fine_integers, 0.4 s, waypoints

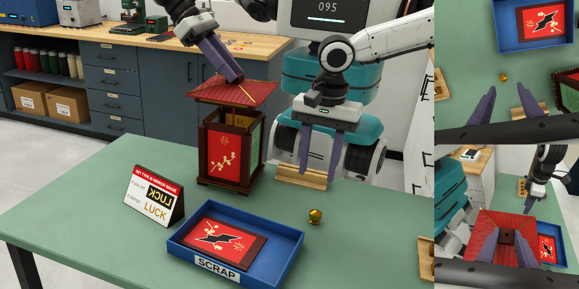R 397 -122 300, -15 69 -71, 98 21 0, 35. L 446 133 136, 0 0 -100, 12 -99 0, 51. Base. Camera 1132 348 555, -72 -51 -46, -58 81 1
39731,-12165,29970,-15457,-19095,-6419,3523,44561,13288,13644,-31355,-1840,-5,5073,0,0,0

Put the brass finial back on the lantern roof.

39785,-12235,29264,-15400,-19108,-6358,46,44514,14511,7664,-31234,-3266,3,5073,-54,3,2
